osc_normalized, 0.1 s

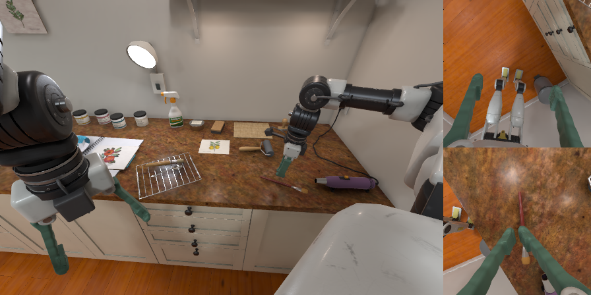R 404 -577 79, 8 4 -100, 48 -88 0, 7. L 433 -10 264, 0 0 -100, 0 -100 0, 124. Camera 166 -57 596, 60 -52 -60, -66 -75 0

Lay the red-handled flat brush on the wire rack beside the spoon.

[0.011, -0.005, -0.030, -0.011, 0.018, -0.012, 0.86, 0.000, 0.000, 0.000, 0.000, 0.000, 0.000, -1.00]
